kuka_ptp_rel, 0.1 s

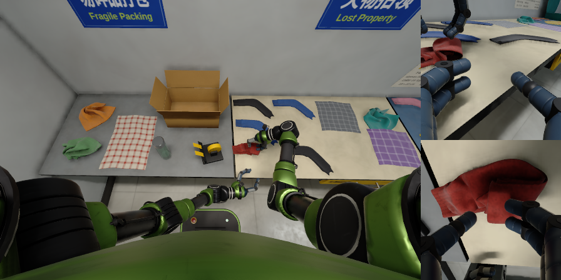R joints 20 12 73 52 -96 78, 520 -256 866, 3 22 -98, -13 -97 -22, 32, tips 0 -25 145, 12 24 147, -12 24 147. L joints -54 6 39 134 -50 -56, 350 -233 846, 67 -74 -9, -74 -67 0, 46, tips 0 32 145, 12 -31 147, -12 -31 146. Torso joints 760. Base. Head 0 62. Camera 97 -2 1747, 47 0 -88, 0 -100 0

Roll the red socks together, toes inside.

R: PTP_REL {A1 1.35, A2 -0.17, A3 -0.32, A4 1.16, A5 1.07, A6 0.46}
R: GRIP(32.5)
L: GRIP(46.5)
